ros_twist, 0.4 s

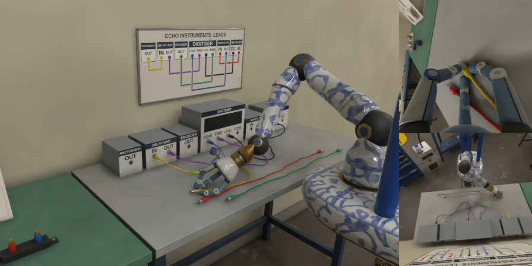R 454 349 876, 35 74 -58, -24 -53 -81, 17, tips 0 -17 147, 16 6 145, -15 5 145. Base. Camera -330 1025 1435, 72 -61 -33, -64 -77 2

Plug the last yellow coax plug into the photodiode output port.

twist: {linear: {x: 0.000, y: 0.000, z: 0.000}, angular: {x: 0.00, y: 0.00, z: 0.00}}
gripper: {position: 0.000}
thumb: {thumb_x: 0.000, thumb_y: 0.021, thumb_z: -0.010}
index: {index_x: -0.024, index_y: -0.014, index_z: -0.014}
middle: {middle_x: 0.026, middle_y: -0.014, middle_z: -0.014}
cmd_vel: {linear: {x: 0.000, y: 0.000}, angular: {z: 0.000}}
